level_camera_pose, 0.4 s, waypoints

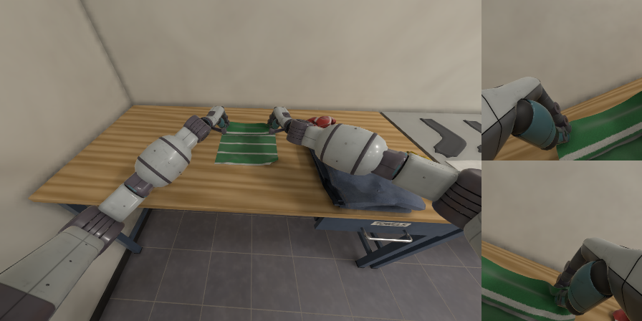R 158 459 725, -23 79 57, 5 -57 82, 0, tips 19 48 153, 30 63 155, 6 60 154. L -79 463 737, 29 80 53, -5 57 -82, 0, tips 22 -50 154, 32 -60 154, 6 -60 155. Base. Head 5 45. Camera 1327, 0 71 71, 100 0 0
R539615431477579557505443582000t500500500i500500500m500500500 L480616434529580553495557418000t500500500i500500500m500500500 B500500500 E500500

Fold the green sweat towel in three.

R539621429477579557505443582000t506529488i499480491m501492496 L480622432529579553495557418000t503468486i496519491m500509495
